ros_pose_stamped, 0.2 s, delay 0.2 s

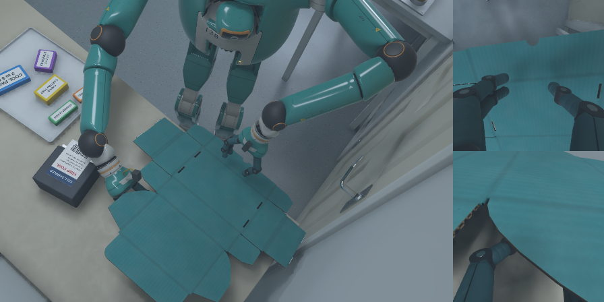R 714 -60 879, 46 73 -51, 87 -26 41, 13, tips 0 -16 146, 12 15 147, -12 14 146. L 491 139 900, 19 -19 -96, 55 83 -6, 59, tips 0 39 146, 12 -37 147, -12 -38 147. Base. Camera 1000 54 1963, -45 4 -89, -25 95 17
right_pose: {position: {x: 0.7143, y: -0.0605, z: 0.8792}, orientation: {x: -0.633, y: -0.594, z: -0.480, w: 0.127}}
right_gripper: {position: 0.0130}
right_thumb: {thumb_x: 0.0000, thumb_y: -0.0156, thumb_z: 0.1455}
right_index: {index_x: 0.0115, index_y: 0.0152, index_z: 0.1472}
right_middle: {middle_x: -0.0115, middle_y: 0.0138, middle_z: 0.1461}
left_pose: {position: {x: 0.4907, y: 0.1393, z: 0.8997}, orientation: {x: 0.283, y: 0.950, z: -0.066, w: 0.118}}
left_gripper: {position: 0.0594}
left_thumb: {thumb_x: 0.0000, thumb_y: 0.0388, thumb_z: 0.1457}
left_index: {index_x: 0.0115, index_y: -0.0374, index_z: 0.1468}
left_middle: {middle_x: -0.0115, middle_y: -0.0379, middle_z: 0.1467}
base: {forward: 0.0000, left: 0.0000, turn_left: 0.000}

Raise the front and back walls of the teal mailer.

right_pose: {position: {x: 0.7146, y: -0.0607, z: 0.8796}, orientation: {x: -0.633, y: -0.594, z: -0.480, w: 0.127}}
right_gripper: {position: 0.0133}
right_thumb: {thumb_x: 0.0000, thumb_y: -0.0158, thumb_z: 0.1456}
right_index: {index_x: 0.0115, index_y: 0.0147, index_z: 0.1468}
right_middle: {middle_x: -0.0115, middle_y: 0.0141, middle_z: 0.1462}
left_pose: {position: {x: 0.5501, y: 0.1015, z: 0.9009}, orientation: {x: 0.279, y: 0.896, z: -0.159, w: 0.306}}
left_thumb: {thumb_x: 0.0000, thumb_y: 0.0385, thumb_z: 0.1457}
left_index: {index_x: 0.0115, index_y: -0.0370, index_z: 0.1468}
left_middle: {middle_x: -0.0115, middle_y: -0.0382, middle_z: 0.1468}
